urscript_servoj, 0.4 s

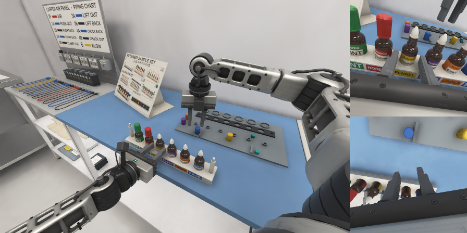R joints 91 70 -83 102 -88 97 73, 424 -358 115, 0 0 -100, -65 -76 0, 34. L joints 56 12 -88 90 -15 -16 -107, 450 -201 46, 42 -89 -17, -90 -43 0, 42. Torso joints 391. Base. Camera 113 -50 424, 69 -47 -55, -57 -82 0
servoj([1.5801, 1.2185, -1.4533, 1.7842, -1.5431, 1.6894, 1.2688]) # right
rq_move(176) # right
servoj([0.9743, 0.2034, -1.5443, 1.5750, -0.2547, -0.2709, -1.8691]) # left
rq_move(159) # left
set_torso([0.391])
set_base([0.000, 0.000, 0.0000])

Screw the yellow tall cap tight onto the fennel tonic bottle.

servoj([1.5034, 1.4770, -1.4447, 1.7795, -1.5648, 1.6296, 0.2823]) # right
servoj([0.9858, 0.1495, -1.5452, 1.5076, -0.2502, -0.2573, -1.8630]) # left
set_base([0.000, 0.000, 0.0001])
